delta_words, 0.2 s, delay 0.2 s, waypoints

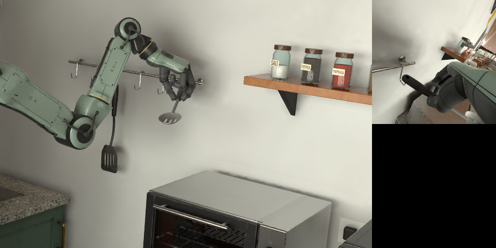R 4 302 1939, 22 95 22, 97 -19 -15, 14, tips 19 37 149, 30 70 150, 8 69 149, -14 52 68. Camera 551, 2 20 98, 100 -8 0

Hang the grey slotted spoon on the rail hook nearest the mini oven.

R down 12 away 2 cw 1 close 14t503528490i498485495m499488494r500500500
